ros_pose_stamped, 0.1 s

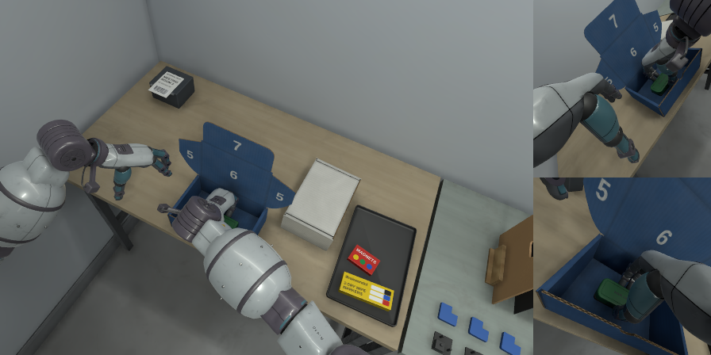R 667 33 37, -1 -1 -100, 100 -1 -1, 48, tips 21 23 153, 30 91 154, 6 91 155. L 617 234 159, 0 1 -100, -90 43 0, 119, tips 21 14 152, 29 -127 154, 5 -130 155. Base. Camera 284 -232 987, 52 18 -84, 45 -89 8
right_pose: {position: {x: 0.6667, y: 0.0335, z: 0.0371}, orientation: {x: 0.710, y: 0.704, z: -0.005, w: 0.001}}
right_gripper: {position: 0.0476}
right_thumb: {thumb_x: 0.0206, thumb_y: 0.0231, thumb_z: 0.1531}
right_index: {index_x: 0.0301, index_y: 0.0908, index_z: 0.1543}
right_middle: {middle_x: 0.0055, middle_y: 0.0913, middle_z: 0.1547}
left_pose: {position: {x: 0.6165, y: 0.2338, z: 0.1589}, orientation: {x: -0.536, y: 0.844, z: 0.002, w: 0.003}}
left_gripper: {position: 0.1190}
left_thumb: {thumb_x: 0.0212, thumb_y: 0.0140, thumb_z: 0.1517}
left_index: {index_x: 0.0295, index_y: -0.1270, index_z: 0.1544}
left_middle: {middle_x: 0.0054, middle_y: -0.1302, middle_z: 0.1549}
base: {forward: 0.0000, left: 0.0000, turn_left: 0.000}

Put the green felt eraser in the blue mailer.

right_pose: {position: {x: 0.6666, y: 0.0325, z: 0.0353}, orientation: {x: 0.710, y: 0.704, z: -0.004, w: 0.000}}
right_gripper: {position: 0.0330}
right_thumb: {thumb_x: 0.0211, thumb_y: 0.0270, thumb_z: 0.1532}
right_index: {index_x: 0.0302, index_y: 0.0878, index_z: 0.1543}
right_middle: {middle_x: 0.0055, middle_y: 0.0893, middle_z: 0.1547}
left_pose: {position: {x: 0.6166, y: 0.2337, z: 0.1582}, orientation: {x: -0.536, y: 0.844, z: 0.002, w: 0.002}}
left_gripper: {position: 0.1189}
left_thumb: {thumb_x: 0.0210, thumb_y: 0.0141, thumb_z: 0.1520}
left_index: {index_x: 0.0297, index_y: -0.1295, index_z: 0.1535}
left_middle: {middle_x: 0.0054, middle_y: -0.1303, middle_z: 0.1549}
base: {forward: -0.0001, left: 0.0001, turn_left: 0.000}
